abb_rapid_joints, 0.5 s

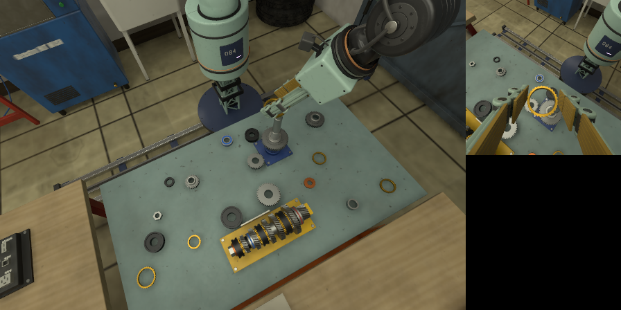R joints 2 37 95 -17 76 -22, 680 -116 1109, -45 -27 -85, -48 88 -2, 65. Torso joints 153. Camera 1006 -376 1618, -42 14 -90, 45 89 -7
MoveAbsJ [1.8,36.5,95.2,-17.0,76.5,-22.2], vmax, fine, tool0;
g_MoveTo 65.5;
Set_torso [152.8];

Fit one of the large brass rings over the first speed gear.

MoveAbsJ [0.0,36.0,98.4,-13.4,75.4,-18.3], vmax, fine, tool0;
g_MoveTo 55.3;
